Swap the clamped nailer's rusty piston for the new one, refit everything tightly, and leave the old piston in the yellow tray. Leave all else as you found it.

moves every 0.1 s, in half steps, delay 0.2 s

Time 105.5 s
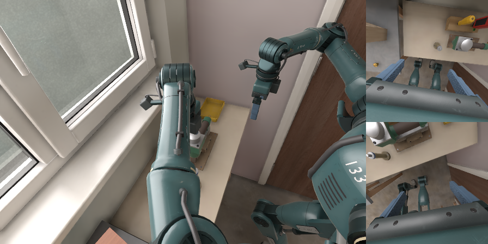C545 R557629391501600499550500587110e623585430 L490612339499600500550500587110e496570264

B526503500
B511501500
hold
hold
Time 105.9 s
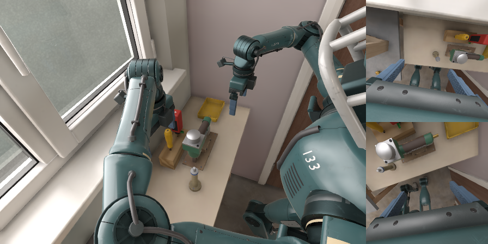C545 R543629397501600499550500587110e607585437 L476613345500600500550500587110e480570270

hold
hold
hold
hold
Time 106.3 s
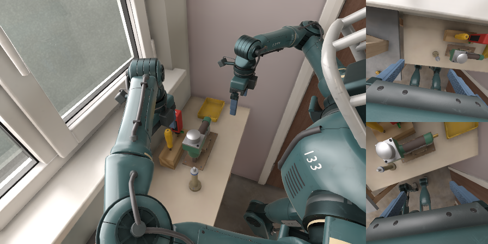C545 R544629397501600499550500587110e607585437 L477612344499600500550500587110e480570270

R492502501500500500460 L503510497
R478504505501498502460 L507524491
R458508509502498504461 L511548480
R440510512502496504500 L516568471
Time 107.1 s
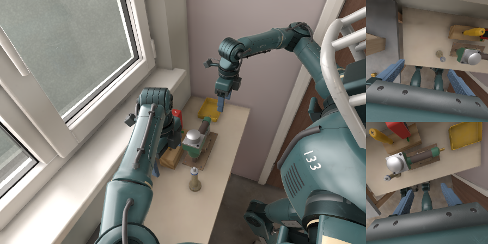C545 R529632401497600501547501588066e598586436 L481629337499600500550500587110e477577264

R403516522506494508500e438500481 L515554478
R401516523504494509500e436504477 L509534485
R401518523504494509500e436504473 L504514494
R402516520504494509500
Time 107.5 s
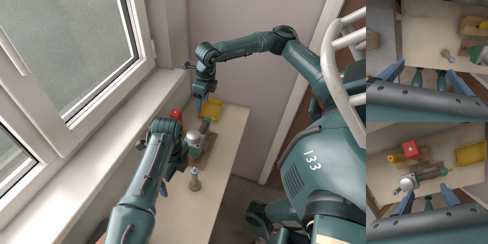C545 R505636406491599504542500591066e580587432 L485645331499600500550500587110e475583257

R414514517503494507500
R430512515502496506500
R451508512502498506500
R470504506
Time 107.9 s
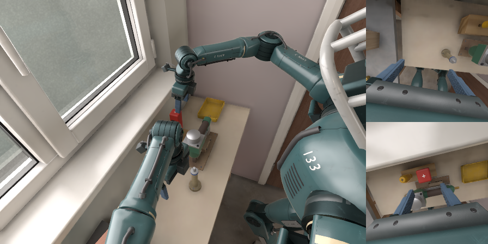C545 R487639410486599506539500592066e567588425 L485645331499600500550500587110e475584257

hold
R496500502501500502500
hold
R500500500
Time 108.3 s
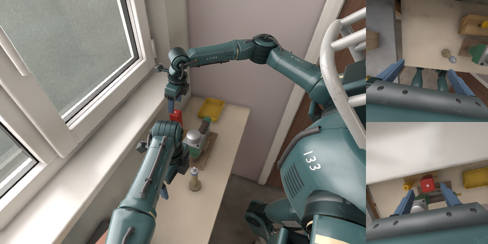C545 R483640411485599506538500592066e565589424 L485645331499600500550500587110e475584257

hold
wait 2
R500508500500498500500
R501520502
R501538502
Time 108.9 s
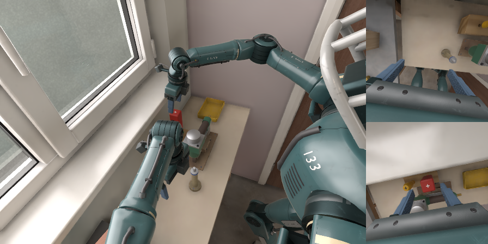C545 R483640411484598507538500592066e565589424 L485645331499600500550500587110e475584257

R498554501
R498564501
R500564500
R500556500
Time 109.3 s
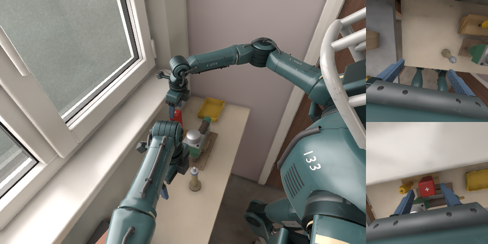C545 R483649411484599506538500593066e565592424 L485645331499600500550500587110e475584257

R500542500
R500530500
R500522500
R500510500
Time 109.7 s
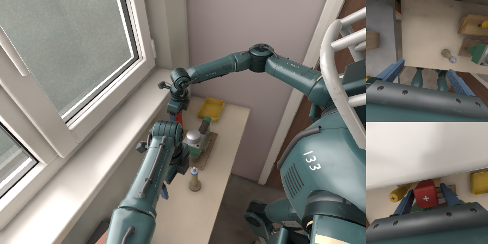C545 R483660411484599506538500593066e565598425 L485645331499600500550500587110e475584257

hold
hold
R500500500500500500492
hold
hold
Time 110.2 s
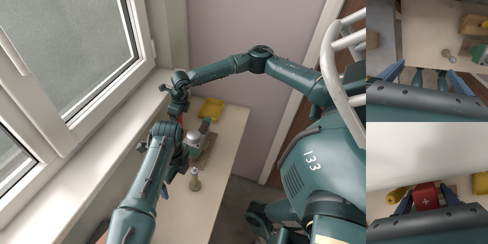C545 R483662411484598506538500593066e565599424 L485645331499600500550500587110e475584257

R500500500500500500492
hold
R500500500500498500492
hold
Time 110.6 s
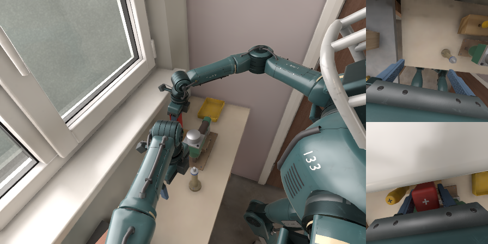C545 R483662411484598506538500593050e565599424 L485645331499600500550500587110e475584257

R500500500500500500492
hold
hold
hold
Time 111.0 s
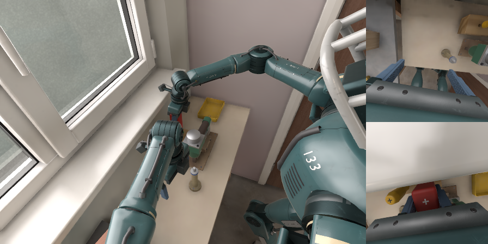C545 R483662411484598506537500593042e565599425 L485645331499600500550500587110e475584257

hold
R500488500
R500476500
R500454500
R500434500
R501414497
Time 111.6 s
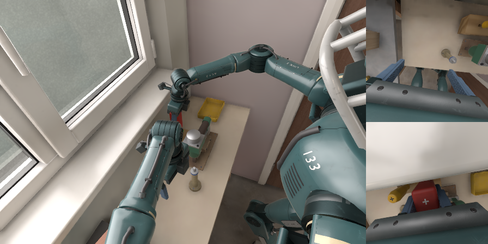C545 R483659411484599506537500593042e565598425 L485645331499600500550500587110e475584257

R504406494
R514404483
R526408469
R536408461
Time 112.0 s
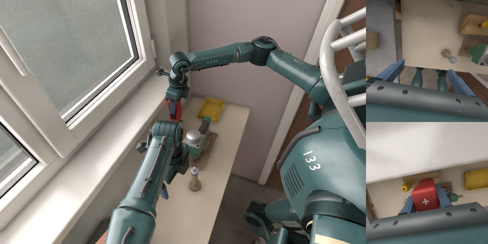C545 R483641411484598506537500593042e565591424 L485645331499600500550500587110e475584257

R537408458e517450499
R534412457
R533424460
R528444469 L500502500
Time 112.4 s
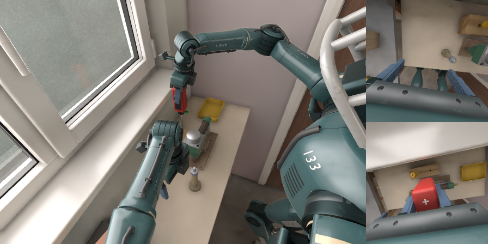C545 R491619401484598507537500593042e569579424 L485645331499600500550500587110e475584257

R519466479
R511490489
R502506495
R499510498
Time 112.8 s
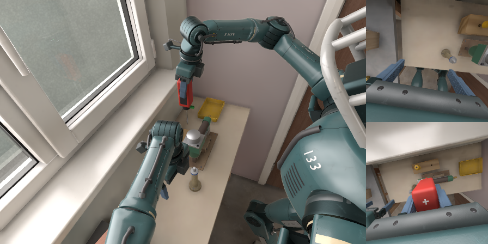C545 R496611396484598507537500593042e571575424 L485645331499600500550500587110e475584257

hold
hold
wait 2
R506504498
R511512495
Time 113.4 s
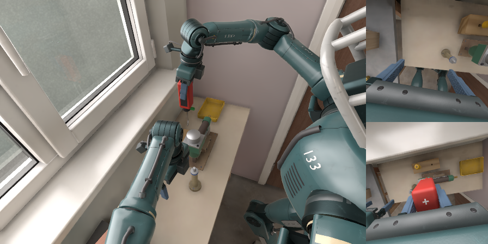C545 R496613396484599506537500593042e570576424 L485645331499600500550500587110e475584257

R509520496
R504526498
R500528500
R500524500
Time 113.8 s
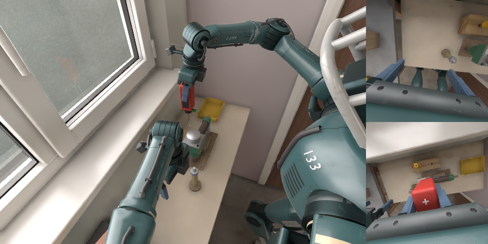C545 R497616395484599506537500593042e572577425 L485645331499600500550500587110e475584257

R502520499
R502516499
R500512500
hold
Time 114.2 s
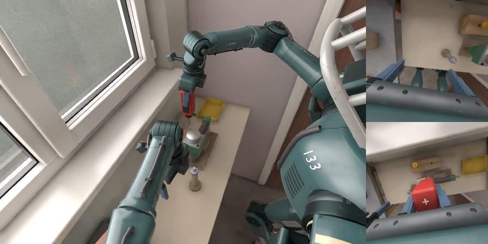C545 R497621395484599507537500593042e572579426 L485645331499600500550500587110e475584257

hold
hold
hold
R498512501
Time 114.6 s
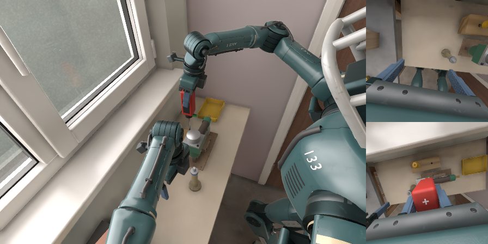C545 R498621395484598507537500593042e572579426 L485645331499600500550500587110e475584257

hold
hold
hold
hold
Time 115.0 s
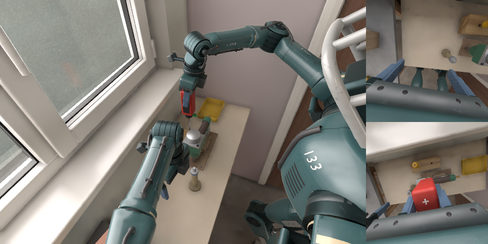C545 R498621395484598507537500593042e572579426 L485645331499600500550500587110e475584257

hold
hold
hold
hold
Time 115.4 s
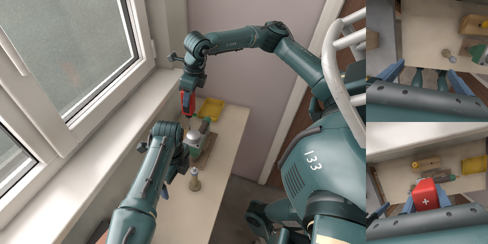C545 R498621395484598507537500593042e572579426 L485645331499600500550500587110e475584257

hold
hold
hold
hold
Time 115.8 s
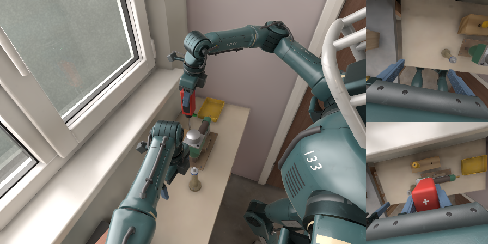C545 R498621395484598507537500593042e572579426 L485645331499600500550500587110e475584257

hold
hold
hold
hold
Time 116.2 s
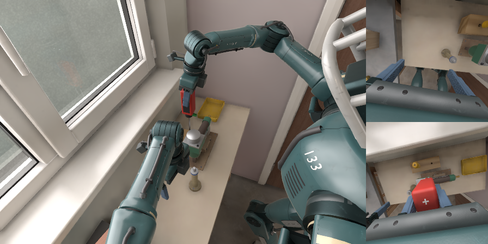C545 R498620395484598507537499593042e572579426 L485645331499600500550500587110e475584257

hold
hold
R498508501
R498498501
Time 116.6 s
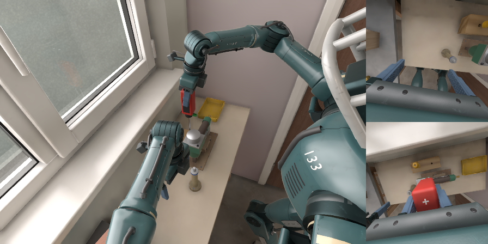C545 R498620395484598507537500593042e572579426 L485645331499600500550500587110e475584257

R500480500
R502460499
R504448494
R505452487
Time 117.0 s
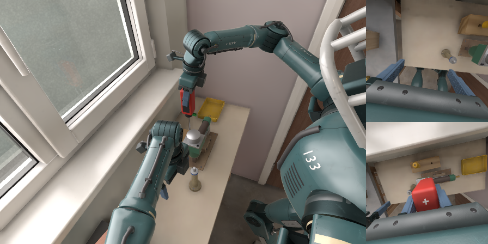C545 R497618395484599506537500593042e572578425 L485645331499600500550500587110e475584257

R511468469e501476491
R520484450
R527494436
R527498432
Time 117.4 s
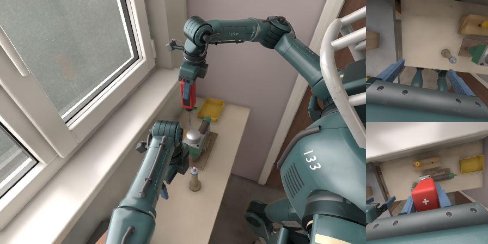C545 R499610391484599506537500593042e571573423 L485645331499600500550500587110e475584257

R521502443
R514506461
R507512480
R499516494
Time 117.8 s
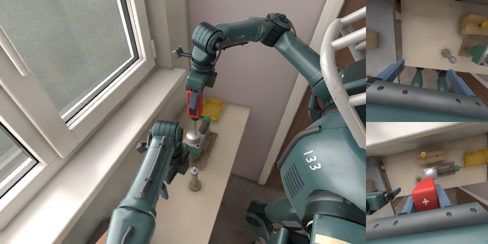C545 R504610379484599507537500593042e569572422 L485645331499600500550500587110e475584257

hold
hold
hold
hold
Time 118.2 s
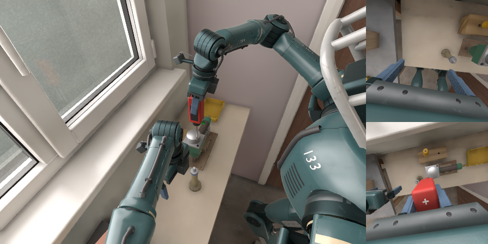C545 R504613376484599507537500593042e568573421 L485645331499600500550500587110e475584257

hold
R504508498
R506516498
R504524500
R501526502
R500526500
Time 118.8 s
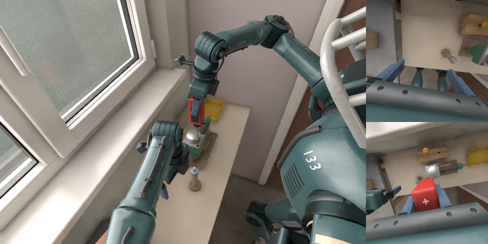C545 R505615376484599506537500593042e569574422 L485645331499600500550500587110e475584257

R500524500
R500520500
R500516500
R500512500
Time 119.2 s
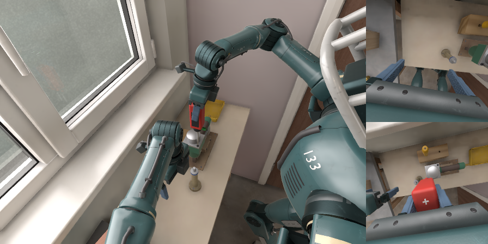C545 R505620376484599506537500593042e568576423 L485645331499600500550500587110e475584257

hold
hold
hold
hold
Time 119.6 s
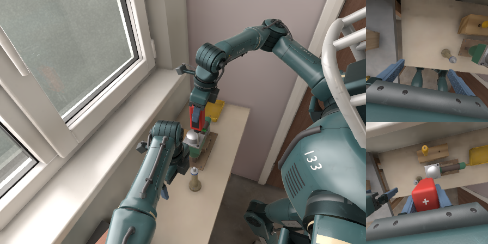C545 R505621376484599507537500593042e568577423 L485645331499600500550500587110e475584257

hold
hold
hold
hold
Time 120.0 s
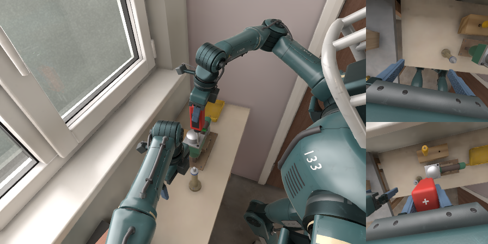C545 R505621376484599507537500593042e568577423 L485645331499600500550500587110e475584257

hold
hold
hold
hold
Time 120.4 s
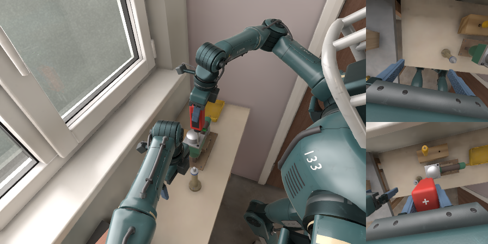C545 R505621376484598507537500593042e568577423 L485645331499600500550500587110e475584257

hold
R498516501500500500500
hold
hold
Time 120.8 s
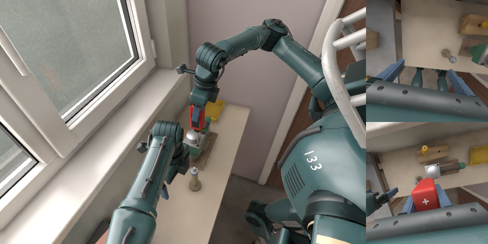C545 R505621376484598507537500593042e568576423 L485645331499600500550500587110e475584257

hold
hold
hold
hold
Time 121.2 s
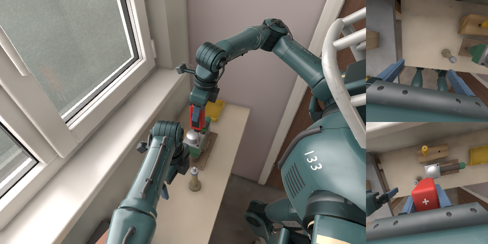C545 R505620376484598507538500593042e568576423 L485645331499600500550500587110e475584257

hold
hold
hold
hold
